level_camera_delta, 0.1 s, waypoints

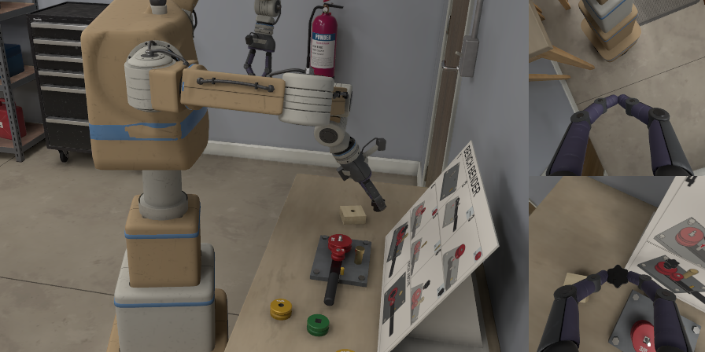R 274 643 1205, 53 84 13, 23 0 -97, 24, tips 0 -19 145, 0 21 146. L -17 533 1811, -14 97 -21, -86 -1 52, 0, tips 0 8 145, 0 -5 146. Base. Camera 1599, 1 43 90, 100 -1 0

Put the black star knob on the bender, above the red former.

R446486455499483501485t500530484i500457474 L500500500500501499500t500497499i500503498 B500500500
